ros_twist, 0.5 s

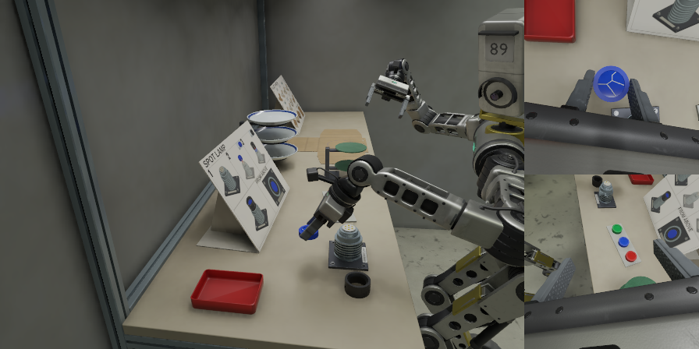R 399 -89 291, 3 84 -54, 92 19 35, 110. L 446 506 125, 59 4 -81, 9 -100 1, 47. Base. Camera 163 1233 602, 45 -80 -39, -88 -47 -5

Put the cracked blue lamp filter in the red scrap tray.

right_twist: {linear: {x: 0.000, y: 0.000, z: 0.000}, angular: {x: 0.00, y: 0.00, z: 0.00}}
right_gripper: {position: 0.110}
left_twist: {linear: {x: 0.135, y: 0.186, z: -0.050}, angular: {x: 0.01, y: -0.01, z: 0.43}}
left_gripper: {position: 0.037}
cmd_vel: {linear: {x: 0.000, y: 0.000}, angular: {z: 0.000}}
